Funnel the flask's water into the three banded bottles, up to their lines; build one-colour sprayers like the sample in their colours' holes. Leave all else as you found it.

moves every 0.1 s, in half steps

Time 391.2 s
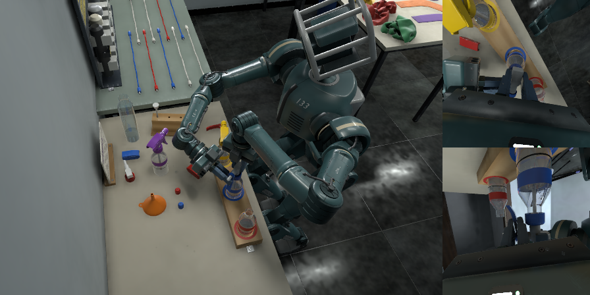C551 R526733400578533446552515584006e505718501 L529729409500600500584500446020e572675348

R500502500503500498500 L502500499500498500500
R499502498502502499500 L503500501
R498502497502502499500 L504500502
hold
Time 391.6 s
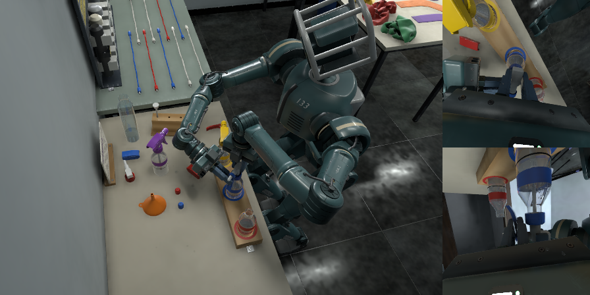C551 R526733399578533446552514584006e505718501 L530729409500600500585500447020e572675348

hold
hold
hold
hold
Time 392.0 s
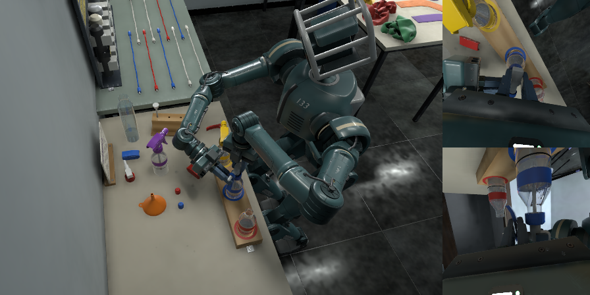C551 R526733399578533446552514584006e505718501 L530729409500600500585500447020e572675348

hold
hold
hold
hold
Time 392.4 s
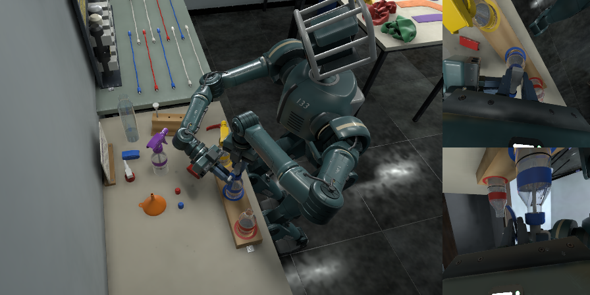C551 R526733399578533446552514584006e505718501 L530729409499600500585501447020e572675348

hold
hold
hold
hold
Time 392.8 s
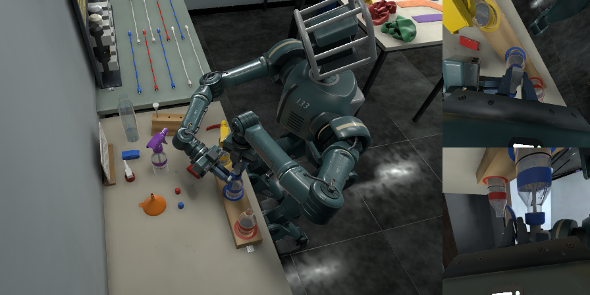C551 R526733399578533446552514584006e505718501 L530729409499600500585501447020e572675348

hold
hold
hold
hold
